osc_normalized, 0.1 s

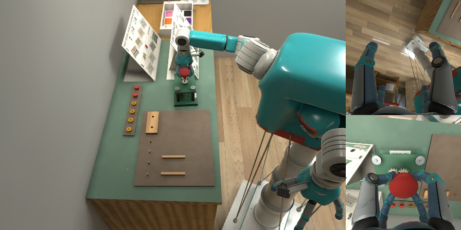R -175 -646 185, -1 0 -100, 97 -26 -1, 52, tips 0 -32 123, 33 0 122, 0 33 122, -32 0 123. L 418 -7 507, 0 0 -100, 0 -100 0, 126, tips 0 73 123, 73 0 123, 0 -73 123, -73 0 123. Base. Camera 782 -120 1165, -53 -35 -77, -48 87 -6

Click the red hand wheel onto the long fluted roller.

[0.001, 0.000, -0.017, 0.000, 0.000, 0.000, 0.41, 0.000, 0.000, 0.000, 0.000, 0.000, 0.000, 0.000, 0.000, 0.000, 0.000, 0.000, 0.000, 0.000, 0.000, 0.000, 0.000, 0.000, 0.000, -1.00, 0.000, 0.000, 0.000, 0.000, 0.000, 0.000, 0.000, 0.000, 0.000, 0.000, 0.000, 0.000, 0.000, 0.000, 0.000]
